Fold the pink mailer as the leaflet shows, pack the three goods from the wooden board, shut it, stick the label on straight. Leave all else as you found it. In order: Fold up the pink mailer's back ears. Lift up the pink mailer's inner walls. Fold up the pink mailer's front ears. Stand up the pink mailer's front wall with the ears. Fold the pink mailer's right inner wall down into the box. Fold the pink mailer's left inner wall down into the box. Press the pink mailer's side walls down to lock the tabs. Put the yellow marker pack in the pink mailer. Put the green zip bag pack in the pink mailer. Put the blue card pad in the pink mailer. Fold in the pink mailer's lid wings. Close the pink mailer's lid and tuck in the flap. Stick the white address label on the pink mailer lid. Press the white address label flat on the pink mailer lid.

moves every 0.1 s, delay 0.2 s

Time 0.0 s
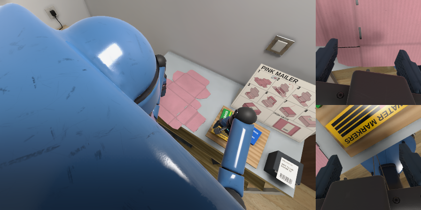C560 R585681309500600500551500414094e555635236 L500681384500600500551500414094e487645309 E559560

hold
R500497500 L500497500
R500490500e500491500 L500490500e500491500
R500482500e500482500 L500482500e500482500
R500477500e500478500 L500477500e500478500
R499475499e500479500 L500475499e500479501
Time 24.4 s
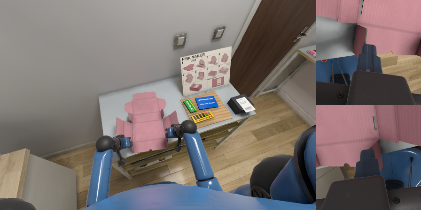C556 R513698333465592519594533514000e552650245 L459696315530590532593465513000e444648217 E492556

R491493547495499493500 L500498486513495504500
R491494547495499494500 L500504487517494504500
R494497546494498495500 L498508488520493505500
R496501543493498496500 L497509489521493505500
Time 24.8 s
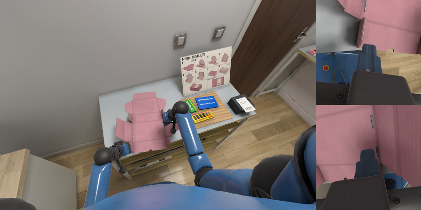C556 R509695354474596512596524513000e545648270 L459695309522584550594468513000e442643200 E492556

R499503537493498497500 L498508491519493505500
R501504531494498498500 L499507492516494504500
R501505525494499498500 L500505493514496503500
R501505521495499499500 L499504494511497503500
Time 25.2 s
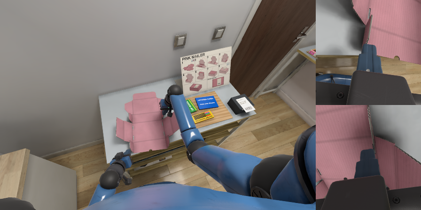C556 R508696371479598500597521514000e540639293 L458698305510567573595471514000e430636189 E492556

R501504517496499499500 L499504494509497502500
R502503514496499499500 L499503495508497502500
R501501509 L500501498506498501500
hold
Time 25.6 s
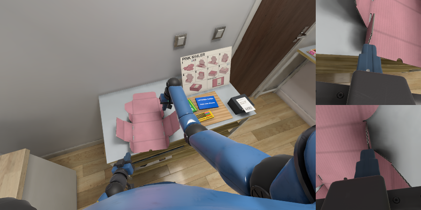C556 R509698378480598493597520514000e538632303 L458700302505557582595472514000e420635190 E492556

R500500500 L500499500501499500500
hold
hold
R500501500500500500536 L500500501500500501540
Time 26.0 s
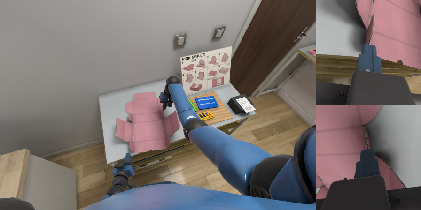C556 R509698379481598492597520514000e538629307 L458700302503554584595472514000e416635192 E492556

R500502501500500501500 L500501504500500502500
R500502502500500502500 L500503506499500503500
R499504502 L501503508499500504500
R499506501499501502500 L502504511500500505500
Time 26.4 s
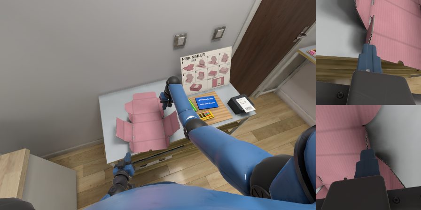C556 R509699380479598492597522514000e538629308 L458701304502554584596475514000e417636194 E492556

R498508500 L501506512500500504500
R497512500500500501500 L500508515
R496515499 L500510517499500501500
R496516498 L500511517
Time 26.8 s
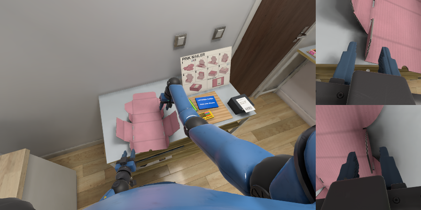C556 R508702380477597491596524513036e538627309 L458703308499554584597480514040e420638197 E492556

R496515498 L500510515
R497512499 L500508512
R498508499 L500505508
L500502503
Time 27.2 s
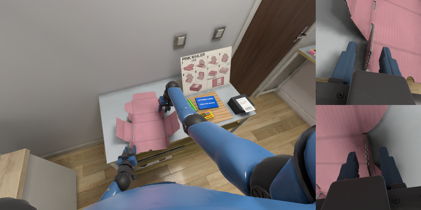C556 R506709379477597491596524514036e536625311 L458708316499555583597481514040e428642201 E492556

R500500500
hold
hold
hold
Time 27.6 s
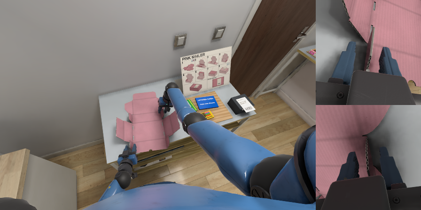C556 R506710380477597491596524514036e536624312 L458709317499555583597481514040e429643202 E492556

R500500500500500500464 L500500500500500500460
hold
hold
hold
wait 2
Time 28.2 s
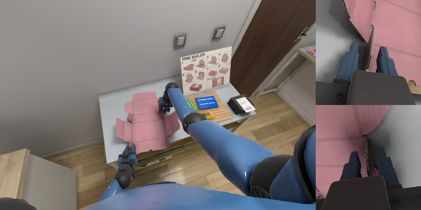C556 R506710379477597491596524514022e536624312 L458709317499555583597481514024e429643202 E492556

hold
hold
R500499500501500500500
R499499499503500498500
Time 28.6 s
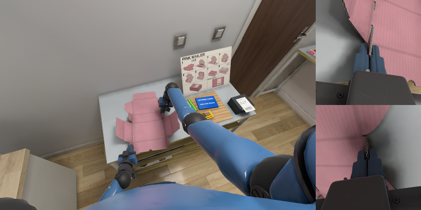C556 R506710379477597491596524514006e536624312 L458709317499555583597481514006e429643202 E492556

R499498498507500495500
R498496496512501492500
R497494494516502490500
R497494493519503489500
